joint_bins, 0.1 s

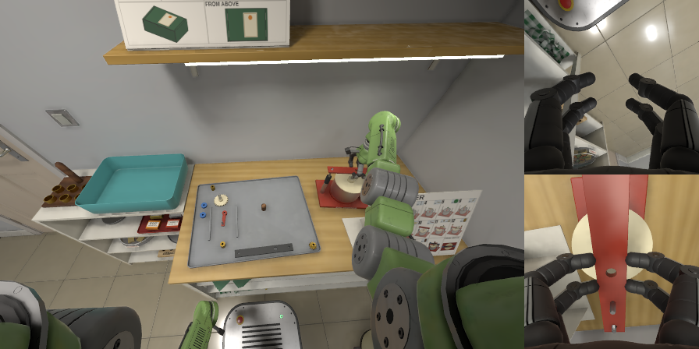R joints 27 47 31 17 40 -118 21, 618 -467 1047, -1 1 -100, 99 -13 -1, 31, tips 19 -24 130, 18 23 129, -18 23 130, -18 -23 130. L joints -2 -18 -12 72 146 58 147, 130 254 606, -10 24 -97, -83 51 21, 40, tips 18 28 147, 18 -28 147, -18 -28 147, -18 28 147. Torso joints 837. Base. Camera 110 -7 1679, 64 -4 -77, -7 -100 0

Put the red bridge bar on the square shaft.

128 126 130 129 127 127 129 32 128 128 128 128 128 128 128 128 128 128 128 128 128 128 128 128 128 128 128 80 128 128 128 128 128 128 128 128 128 128 128 128 128 128 128 128
